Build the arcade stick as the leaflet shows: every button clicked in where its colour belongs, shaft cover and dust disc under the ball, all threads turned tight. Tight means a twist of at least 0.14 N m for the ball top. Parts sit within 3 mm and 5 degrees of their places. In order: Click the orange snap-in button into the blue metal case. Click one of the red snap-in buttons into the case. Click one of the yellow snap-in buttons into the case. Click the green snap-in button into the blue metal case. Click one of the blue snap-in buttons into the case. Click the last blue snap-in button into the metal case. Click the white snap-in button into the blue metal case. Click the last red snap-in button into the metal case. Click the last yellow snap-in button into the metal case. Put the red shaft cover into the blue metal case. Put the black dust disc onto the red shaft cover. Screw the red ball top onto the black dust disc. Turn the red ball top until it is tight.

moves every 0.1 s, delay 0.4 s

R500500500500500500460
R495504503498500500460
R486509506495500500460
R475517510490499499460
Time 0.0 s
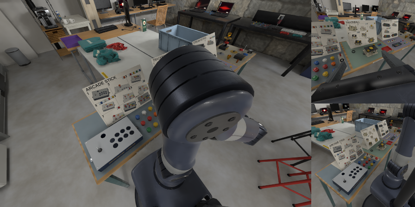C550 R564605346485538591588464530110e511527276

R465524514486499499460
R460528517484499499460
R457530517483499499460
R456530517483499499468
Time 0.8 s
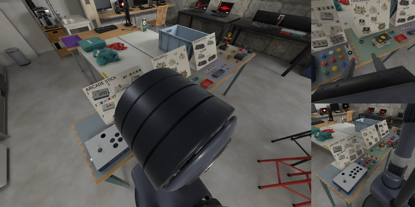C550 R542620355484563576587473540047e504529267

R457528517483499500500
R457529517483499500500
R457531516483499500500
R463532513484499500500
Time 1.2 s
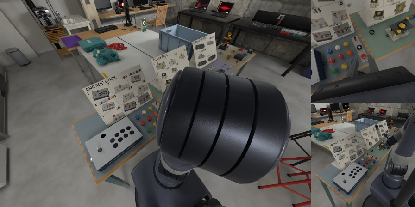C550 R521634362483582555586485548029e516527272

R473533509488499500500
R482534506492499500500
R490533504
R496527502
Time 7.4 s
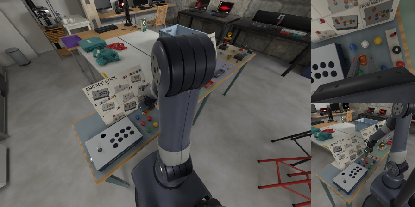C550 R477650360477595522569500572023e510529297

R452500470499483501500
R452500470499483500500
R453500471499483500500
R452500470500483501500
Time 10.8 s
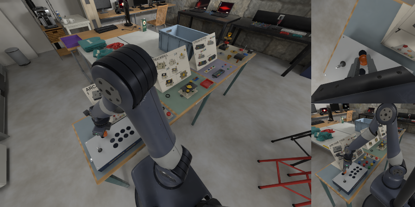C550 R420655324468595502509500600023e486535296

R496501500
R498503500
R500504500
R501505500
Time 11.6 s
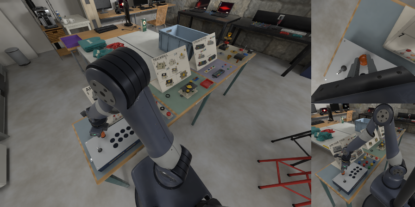C550 R416657324468595502509500600023e483536297

R501505500
R501505500
R501505500
R501505500
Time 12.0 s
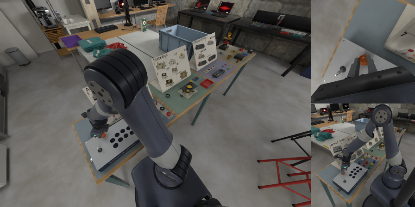C550 R416659323468595502509500600023e481537298

R501505500
R501505500
R501504500
R501506500
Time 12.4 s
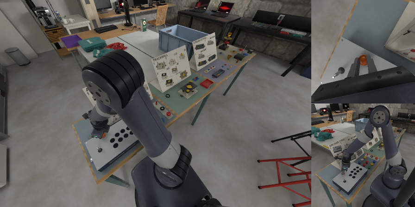C550 R416662323468595502509500600023e479538299

R501509500
R502510500
R501500500
hold
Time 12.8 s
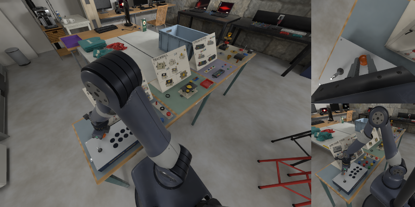C550 R416663324468595503509500600023e478539300

hold
hold
hold
hold
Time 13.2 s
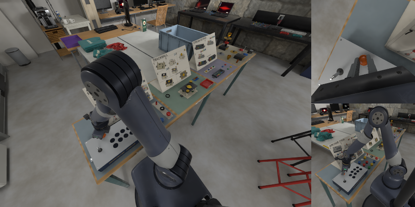C550 R416663324468595503509500600023e478539300

R501500500500500500510
R501500500500500500505
R501500500
hold
R502497500
R503489501
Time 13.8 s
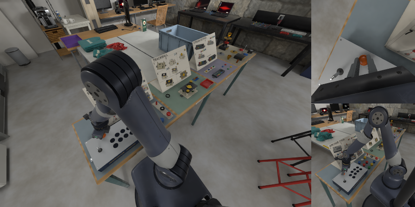C550 R416663324468595503509500600028e478539300

R508482504500502500500
R522484510500506500500
R536490517500511500500
R544495521500514500500
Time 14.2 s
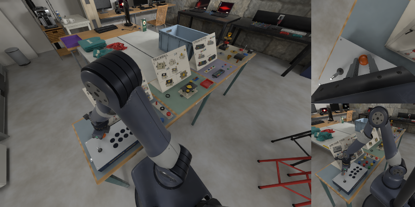C550 R417662324469595503509500600028e480538299

R547498522500514500500
R547500522500514499500
R547500523500514499500
R547500523500514499500
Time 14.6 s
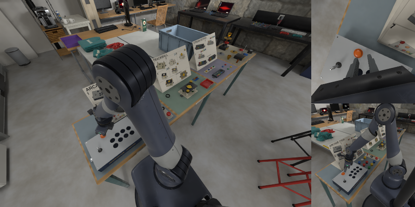C550 R425657328469595505518500598028e487535298

R548500523501515499500
R549500523501515499500
R547501522500514499500
R543506520500514499500
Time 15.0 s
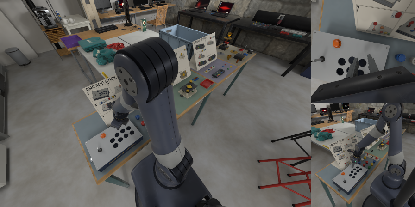C550 R447657339471595512540501591028e499531298

R535512517500512499500
R524519511500507500500
R512522506
R505519502501501499500
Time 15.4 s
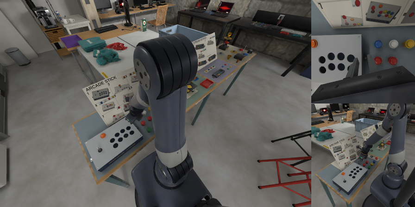C550 R465657348474595517557501582028e505530299

R502512500
R501506499
R501503500500500500500
hold
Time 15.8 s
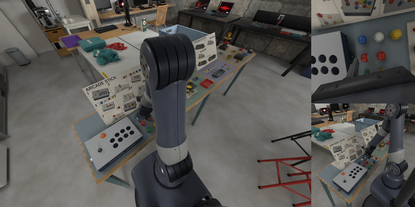C550 R476665353476595520566501575028e504534309

R500500500
hold
hold
hold
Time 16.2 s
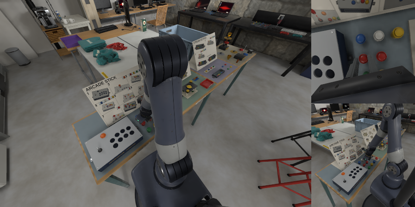C550 R476668353477595520566500575028e503534311

R500504500
R499508499
R499508499
R500507500
R501505500
R500502500
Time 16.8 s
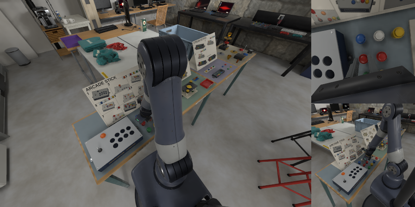C550 R476668353477595520566500575028e503535312

hold
hold
R501500500500500500492
hold
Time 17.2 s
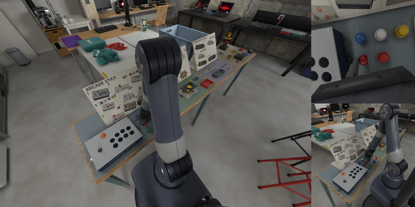C550 R476672353477595520566500575028e501537315

R501500500500500500492
hold
R500500500500500500492
hold
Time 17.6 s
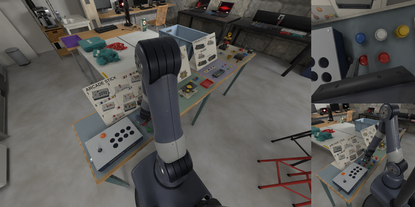C550 R476672353477595520566500575024e501537315

hold
R500490500
R500479500
R500466500
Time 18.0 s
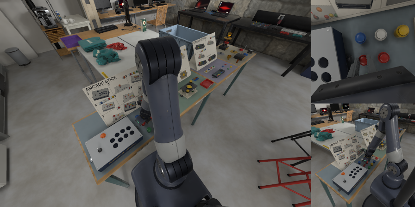C550 R476672353477595520566500575023e501537315

R499459498500499500500
R491461491500496500500
R480470483500492500500
R470484476499487500500
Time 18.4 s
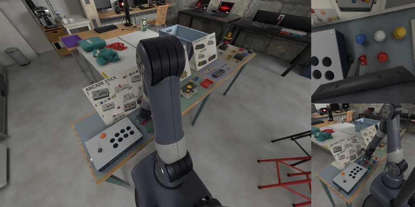C550 R476667353477595520566500575023e503534310

R463494470499483500500
R460499467500482501500
R460500466500482501500
R459500466499482501500
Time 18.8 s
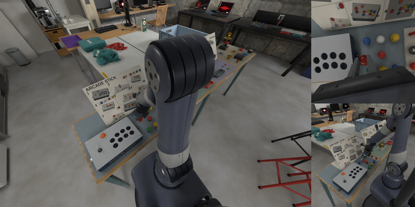C550 R471652349476595519562499579023e509529293

R459500466499483501500
R460500466499483501500
R462502467499483501500
R470507474499486501500
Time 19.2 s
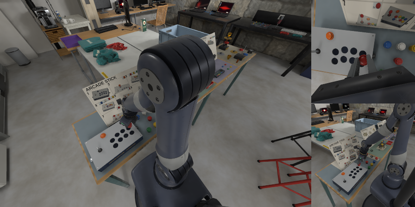C550 R455650335473595513540499592023e507528290

R481513483500491500500
R491514492500496500500
R497511498
R501506500
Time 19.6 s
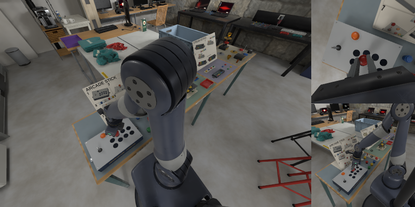C550 R438650321470595505516500599023e500529289

R501503500
hold
hold
R501500500
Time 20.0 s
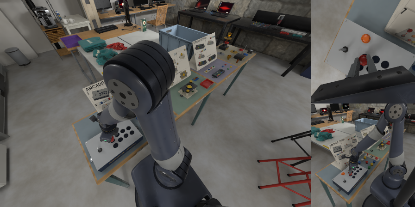C550 R433656316470595503508500600023e493531292

hold
hold
hold
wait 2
R500500501
